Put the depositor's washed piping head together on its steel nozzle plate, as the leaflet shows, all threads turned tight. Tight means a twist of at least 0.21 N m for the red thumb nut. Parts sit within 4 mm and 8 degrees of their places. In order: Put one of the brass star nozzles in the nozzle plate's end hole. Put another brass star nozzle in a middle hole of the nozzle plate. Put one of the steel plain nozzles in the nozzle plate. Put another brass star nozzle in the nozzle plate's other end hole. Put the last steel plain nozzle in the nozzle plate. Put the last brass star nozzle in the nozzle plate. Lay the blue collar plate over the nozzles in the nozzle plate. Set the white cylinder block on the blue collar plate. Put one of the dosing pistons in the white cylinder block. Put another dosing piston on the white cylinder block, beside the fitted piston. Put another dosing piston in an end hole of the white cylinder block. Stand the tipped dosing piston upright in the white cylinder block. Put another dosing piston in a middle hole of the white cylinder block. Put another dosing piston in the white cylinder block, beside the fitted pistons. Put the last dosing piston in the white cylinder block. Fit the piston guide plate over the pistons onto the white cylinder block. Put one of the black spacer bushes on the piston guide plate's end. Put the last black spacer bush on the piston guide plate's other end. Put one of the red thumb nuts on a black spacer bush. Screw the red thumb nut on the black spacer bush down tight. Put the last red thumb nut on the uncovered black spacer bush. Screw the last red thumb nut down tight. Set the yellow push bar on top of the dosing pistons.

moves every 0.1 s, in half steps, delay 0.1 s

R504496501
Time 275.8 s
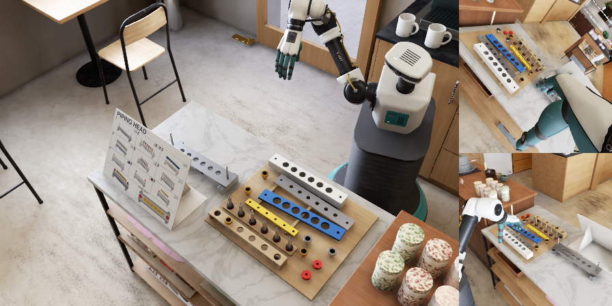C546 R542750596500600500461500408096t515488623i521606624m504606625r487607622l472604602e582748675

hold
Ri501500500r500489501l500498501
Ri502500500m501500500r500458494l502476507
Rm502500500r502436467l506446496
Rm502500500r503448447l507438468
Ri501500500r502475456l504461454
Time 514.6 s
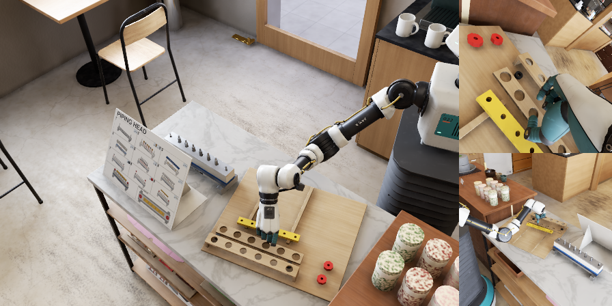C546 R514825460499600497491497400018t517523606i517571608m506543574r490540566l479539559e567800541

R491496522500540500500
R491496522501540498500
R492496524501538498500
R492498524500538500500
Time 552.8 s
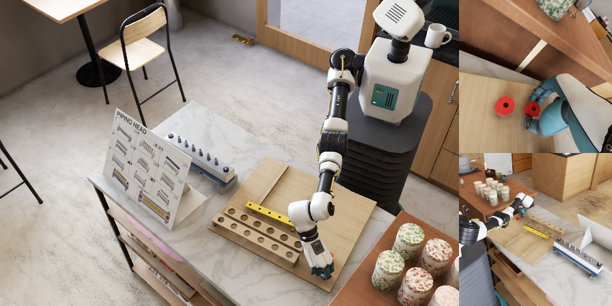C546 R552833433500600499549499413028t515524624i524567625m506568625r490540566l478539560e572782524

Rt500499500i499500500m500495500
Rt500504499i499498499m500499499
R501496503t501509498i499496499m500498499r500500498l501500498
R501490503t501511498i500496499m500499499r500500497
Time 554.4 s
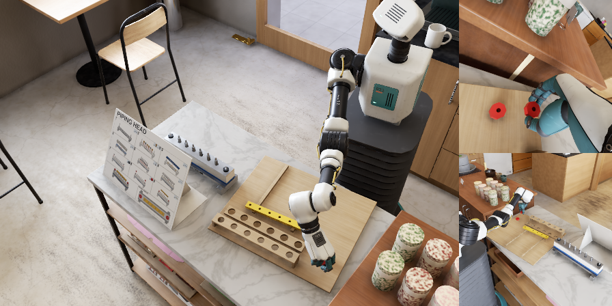C546 R552822433500600499549499413024t515526624i524565626m507565625r490541557l478541552e573780524

R477486533502502501500t502512497r500502499
R456480559502504501500m499495498
R441474576500506500500
R434472586501506498500
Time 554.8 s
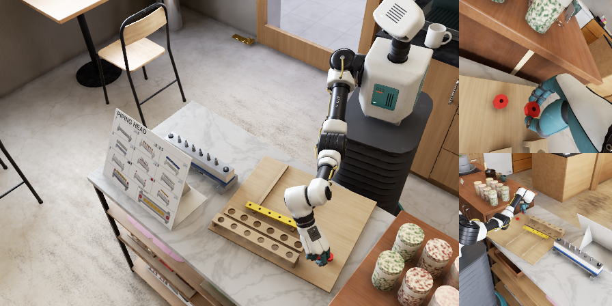C546 R547819439499600500548500412024t516526624i524565626m507565625r490543556l478542551e571786527

R432470589501506498500
R430472588501506498500
R430472588503506499500
R429474590503506499500
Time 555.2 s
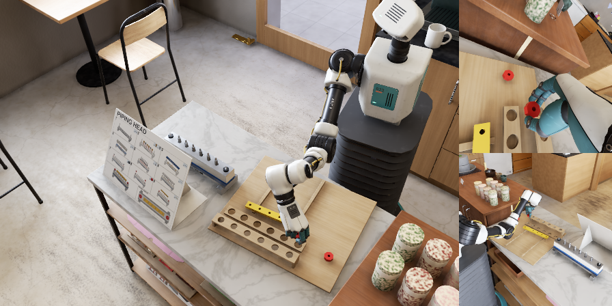C546 R533814457500600499543499410024t516526624i524565626m506565625r490543556l478542551e563797535

R429474590503506499500
R430476588501508498500
R430474588500508500500
R432476589502506501500
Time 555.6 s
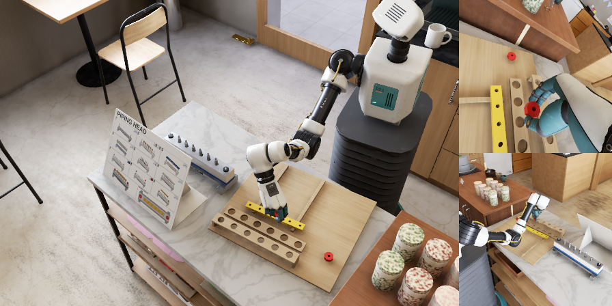C546 R517809475501600500539500408024t516526624i524565626m506565625r490543556l478542551e550801547

R430478588503506499500
R431478587501506498500
R430478588501506498500
R432480589500506500500
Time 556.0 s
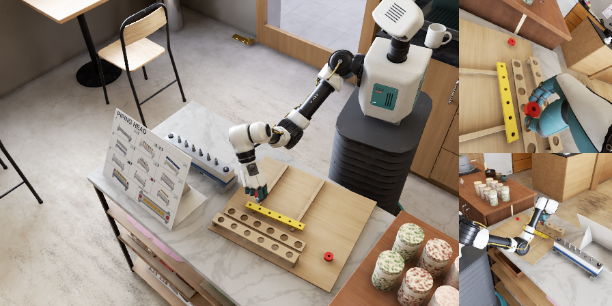C546 R502805494501600501534500406024t516526624i524565626m506565625r490543556l478542551e535801564

R432480589500508500500
R430482588500508500500t500512497
R429482590501508498500
R436490582501506498500
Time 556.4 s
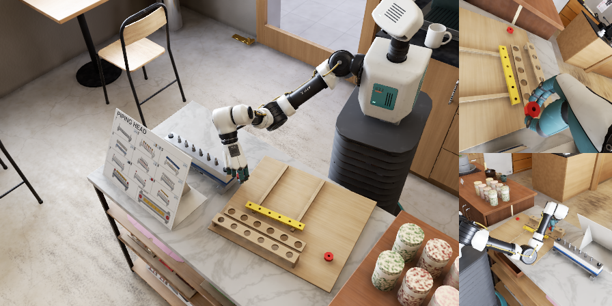C546 R487802513501600501529500404024t516526624i524565626m506565625r490543556l478542551e522795585

R450502567500504500500
R467510544500502500500
R486506520502502501500
hold
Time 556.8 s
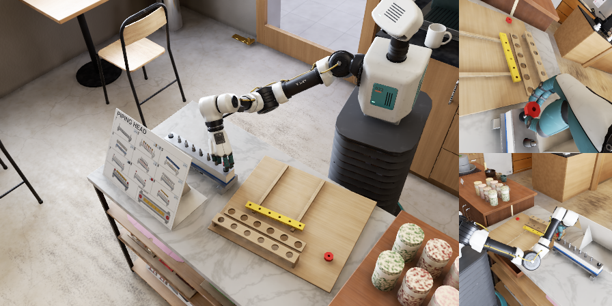C546 R476802527502600501526500404024t515526624i524565626m506565625r490543556l478542551e517789599

hold
hold
R504496502
hold
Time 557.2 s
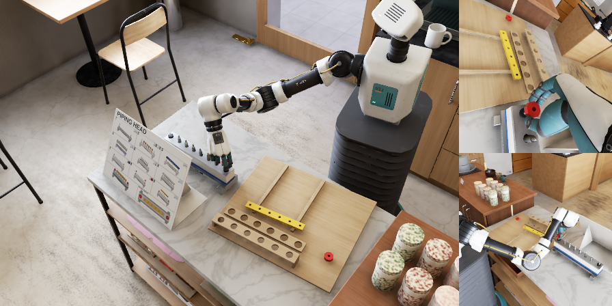C546 R475803527501600501526501403024t515526624i524565626m506565625r490543556l478542551e516789599

R504500502497500501500
R504504502
R504506502497500501500
R504508502497502501500
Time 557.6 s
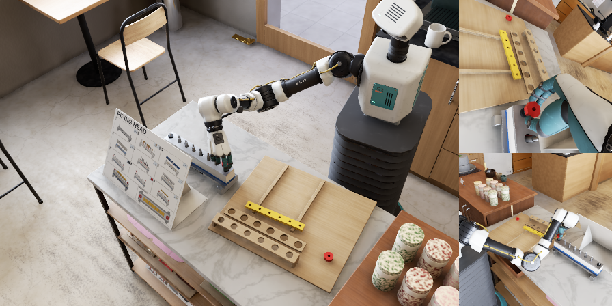C546 R475804527501600500526500403024t515526624i524565626m506565625r490543556l478542551e517789601

R504506502499514502500
R504502502499528502500
R504498502500538500500
R502498501500540500500
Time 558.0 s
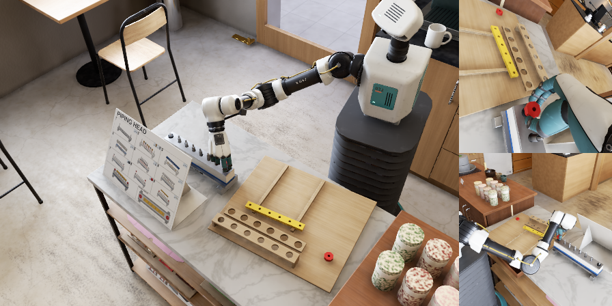C546 R475805527500600499513499401024t515526624i524565626m506565625r490543556l478542551e517790605

R503498499500540500500
R504498502500540500500
R504498502500540500500
R504500500500540500500
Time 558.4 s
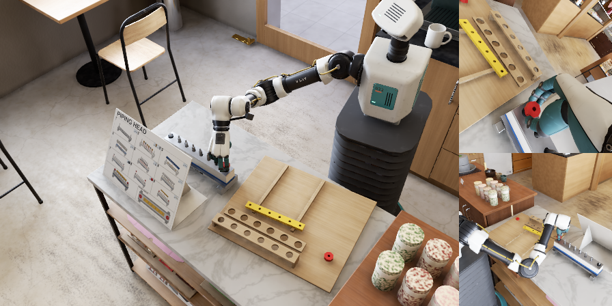C546 R475806527501600499483499401024t515526624i524565626m506566625r490543556l478542551e518790611

R503500499500540500500
R503500499500540500500
R504502500500540500500
R504500502500540500500
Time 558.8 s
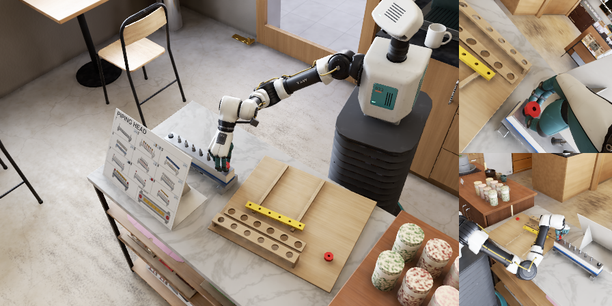C546 R475807527501600499456499410024t514526624i524565626m506566625r490543556l478542551e520793612

R504498502500526500500t503511498i499493498m500494498
hold
R504498502502502501500
hold
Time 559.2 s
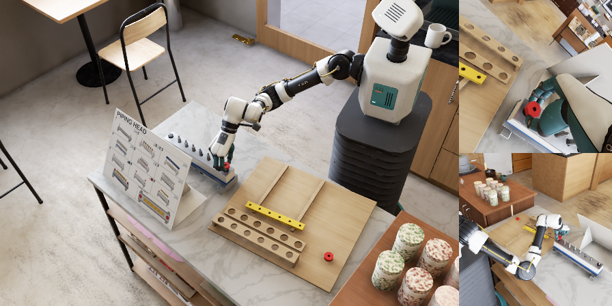C546 R475807527500600498442499418023t514527624i524565625m506566625r490543556l478542551e522797610

hold
Rt502509498i498494498m500494498
Rt501504499i499497499m500498499
Rt500499500i500501500m500501500
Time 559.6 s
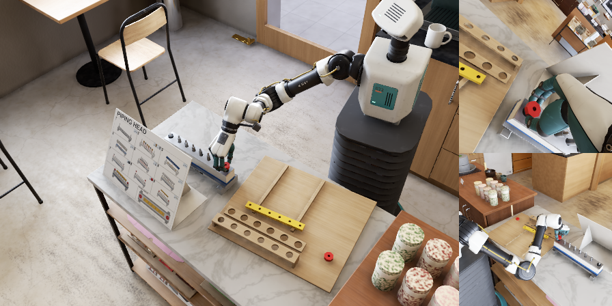C546 R475807527500600499442499419024t514527624i524565625m506566625r490543556l478542551e522798610

Rt500497500i501503500m500503500
Rt500495500i500504500m500505500
Rt500491500i500510500m500509500r500498504l500499503
R503496499t501494500i500508500m500507500
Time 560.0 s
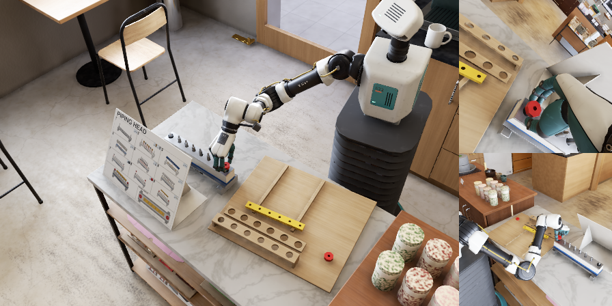C546 R475807527500600499442499419031t514523624i524569625m506570625r490543556l478542551e522798610

Ri500505500m500504500r500498507l501498506
Rr500500504l500499503
Rr500500504l500500503
R502494501r500500502l500500502
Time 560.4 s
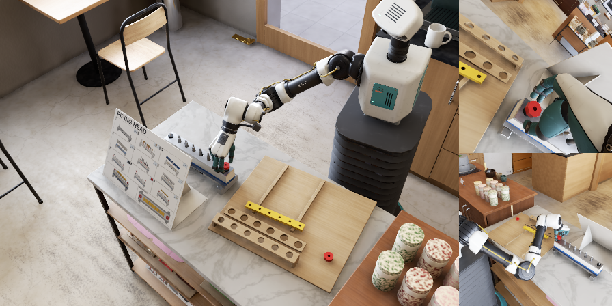C546 R475807527500600499442500419042t515518624i524576625m506576625r490541562l478540556e523798609

Rr500500502
R503494499r500500502
R497494492l501500501
R493494483r500499501
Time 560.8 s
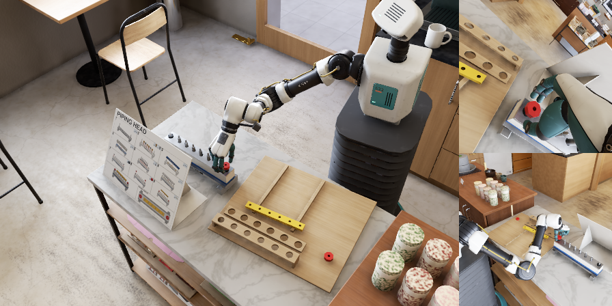C546 R475807527500600499442499418043t515518624i524576625m506576625r490541565l478540558e522798609

R502496472500486500500r500499501
R518496464500470500500l500499501
R516496459499462502500t501504500
R502496459499460502500t501507500
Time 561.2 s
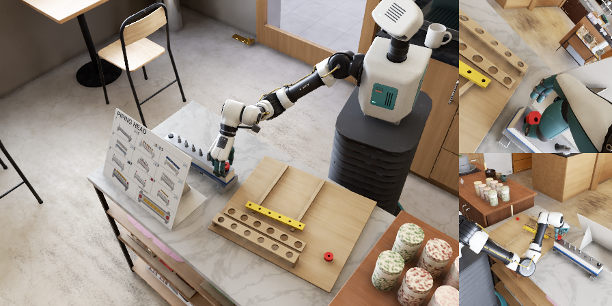C546 R476806522501600499453500412048t514512624i524576625m506576625r490540566l479539559e524800601

R486498469499460502500t500509500
R474498485500460500500t497510499
R468498507500472500500t493508499
R469498527t491502500
